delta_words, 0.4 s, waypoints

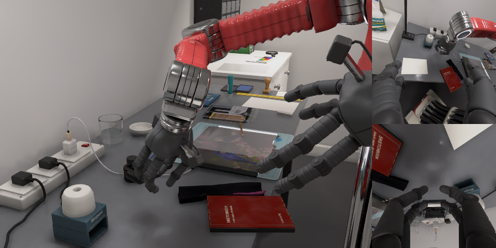R -58 385 711, -25 93 28, -75 -1 -66, 22, tips 18 -19 146, 18 19 146, -18 21 147, -18 -21 147. L 139 194 476, -63 57 53, 40 -34 85, 126, tips 18 74 147, 18 -74 147, -18 -74 147, -18 74 147. Camera 1264, 0 35 94, 100 0 0

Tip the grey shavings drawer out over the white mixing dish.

R left 2 up 22 away 53 tipnear 1 cw 24 tipright 1 open 1t500500500i500500500m500478492r500521492 L right 0
